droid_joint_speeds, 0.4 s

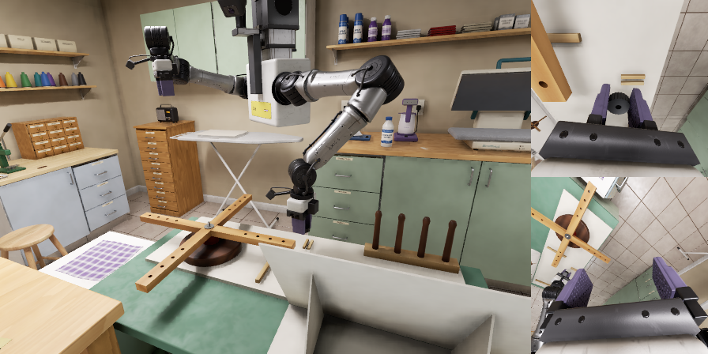R joints 103 -1 -77 72 -81 106 -104, 508 99 497, 0 0 -100, 0 -100 0, 94. L joints 44 99 -92 115 72 -44 142, 232 552 93, 0 0 -100, -88 -48 0, 30. Torso joints 668. Base. Camera 657 1183 520, -41 -85 -33, -89 45 -4

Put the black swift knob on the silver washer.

[0.00, 0.00, 0.00, 0.00, 0.00, 0.00, 0.00, 0.00, 0.16, -0.39, 0.32, -0.01, 0.00, -0.55, 0.29, 0.83, 0.000, 0.000, 0.000, 0.000]
